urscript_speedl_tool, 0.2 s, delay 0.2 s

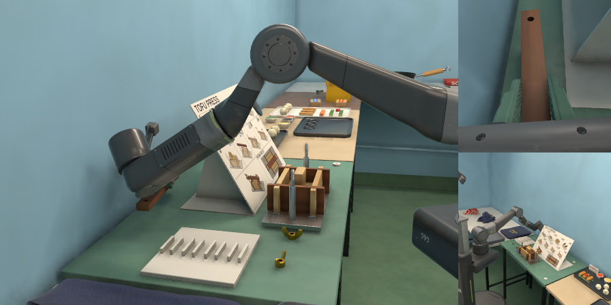R -179 371 1093, 13 59 80, 98 1 -18, 29. Base. Camera 438, -1 26 97, 100 3 0

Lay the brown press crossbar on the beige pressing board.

speedl(in_tool([0.154, 0.010, -0.180, 0.13, 0.08, 0.02]), a=5)
rq_move(253)
set_base([0.000, 0.000, 0.00])
